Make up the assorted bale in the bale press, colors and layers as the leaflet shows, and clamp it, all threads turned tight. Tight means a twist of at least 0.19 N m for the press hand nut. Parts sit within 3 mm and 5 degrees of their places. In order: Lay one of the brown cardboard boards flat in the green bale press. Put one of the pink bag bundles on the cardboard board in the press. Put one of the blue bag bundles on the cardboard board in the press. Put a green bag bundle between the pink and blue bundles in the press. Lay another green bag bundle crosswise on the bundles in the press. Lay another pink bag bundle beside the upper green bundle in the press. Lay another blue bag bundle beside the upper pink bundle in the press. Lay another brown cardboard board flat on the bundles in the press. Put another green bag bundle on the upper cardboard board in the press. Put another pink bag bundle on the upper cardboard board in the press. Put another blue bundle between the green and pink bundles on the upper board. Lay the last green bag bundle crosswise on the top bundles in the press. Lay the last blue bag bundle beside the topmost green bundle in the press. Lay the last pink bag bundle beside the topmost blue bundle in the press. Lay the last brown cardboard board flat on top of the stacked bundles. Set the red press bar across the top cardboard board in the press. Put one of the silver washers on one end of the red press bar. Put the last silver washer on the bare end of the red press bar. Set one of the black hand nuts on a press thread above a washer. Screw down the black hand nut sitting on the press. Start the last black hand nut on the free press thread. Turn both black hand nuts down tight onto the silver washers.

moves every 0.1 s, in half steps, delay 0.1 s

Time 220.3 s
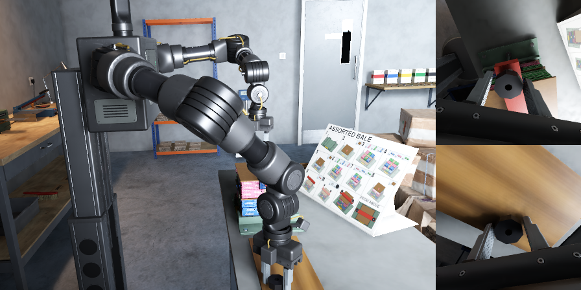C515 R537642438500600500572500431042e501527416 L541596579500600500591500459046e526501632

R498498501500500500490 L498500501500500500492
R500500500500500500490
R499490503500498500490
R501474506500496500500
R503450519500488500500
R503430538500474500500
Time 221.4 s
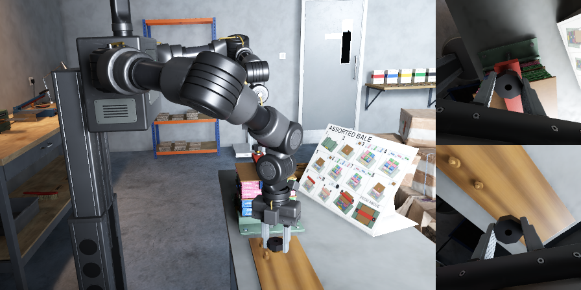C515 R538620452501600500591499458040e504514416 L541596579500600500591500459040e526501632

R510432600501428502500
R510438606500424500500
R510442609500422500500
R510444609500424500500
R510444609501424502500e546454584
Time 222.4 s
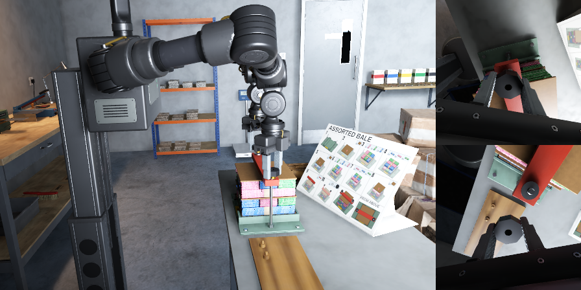C515 R543592502500600500568500573040e525493452 L541596579500600500591500459040e526501632

R504516558500458500500
R502522530502478499500
hold
hold
R497500499500500500500
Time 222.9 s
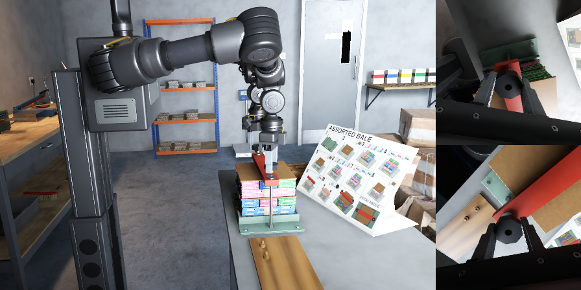C515 R544594516500600500541500591040e529494465 L541596579500600500591500459040e526501632

hold
L498500501500508500500
R500504500 L498500501500544500500
R498510501 L498500501500586500500e499480494
R498514501 L498500501500612500500
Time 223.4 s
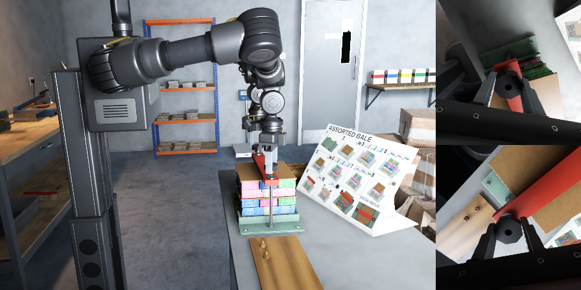C515 R544594515500600500541500591040e529494465 L541596579500600500583500444040e526501632

R498512501500508500500 L498500501500618500500
R500506500500544500500 L498500501500620500500
R499502503500584500500 L498500501500620500500e497474490
R499502503500612500500 L498500501500620500500
R499502503500618500500 L498500501500618500500
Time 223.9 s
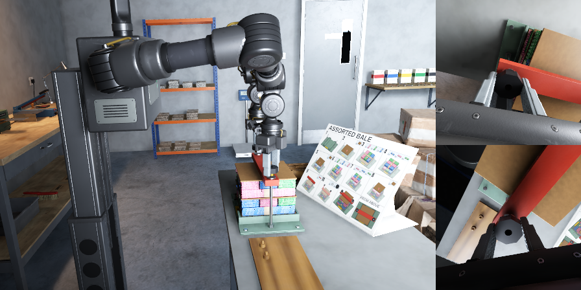C515 R544596515500600500570500571040e529497464 L541596579500600500500500400040e525496630

R499502503500618500500 L500500500500618500500
R499502503500620500500 L498500501500618500500e497474486
R499502503500620500500 L498500501500618500500
R499502503500622500500e501510502 L498500501500620500500
R501502502500620500500e500494504 L498500501500620500500e498488492
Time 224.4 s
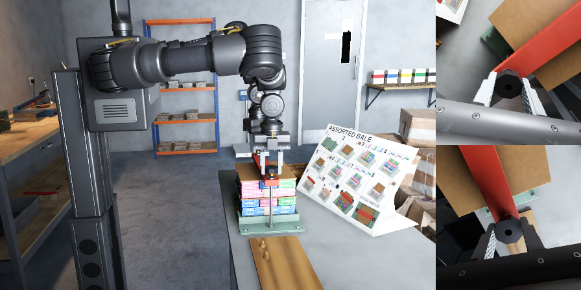C515 R544596515500600500598500482040e529502462 L541596579500600500417500444040e525490627

R501502502500620500500 L498500501500618500500e499496494
R501502502500620500500 L498500501500618500500
R501502502500622500500e501500502 L498500501500620500500e500502500
R501502502500622500500 L498500501500620500500
R500502500500620500500e500500500 L498500501500620500500
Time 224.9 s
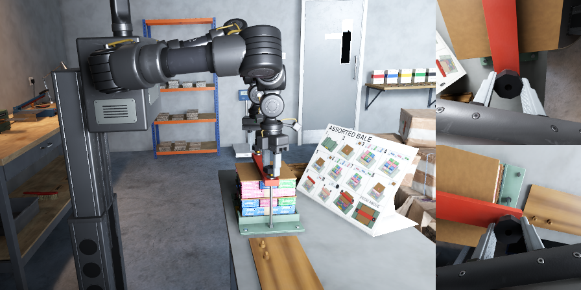C515 R544596515500600500540500408040e529503462 L541596579500600500407500537040e524488625

R500502500500620500500e500500500 L498500501500618500500
R500502500500620500500e500492504 L498500501500612500500
R498502501500620500500 L498500501500576500500
R498502501500620500500e500506496 L498500501500536500500
R498502501500620500500e501502502
